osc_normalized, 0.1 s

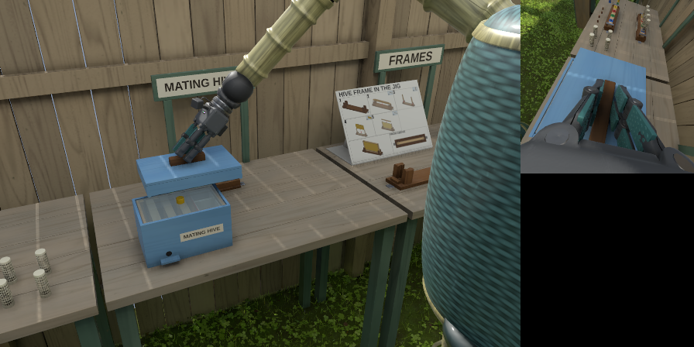R 846 140 1105, 22 69 -69, 95 -32 -2, 22. Base. Camera -78 685 1553, 67 -60 -44, -67 -74 -2

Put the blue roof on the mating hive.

[-0.066, 0.086, -0.035, 0.018, 0.010, 0.006, 0.78, 0.000, 0.000, 0.000]
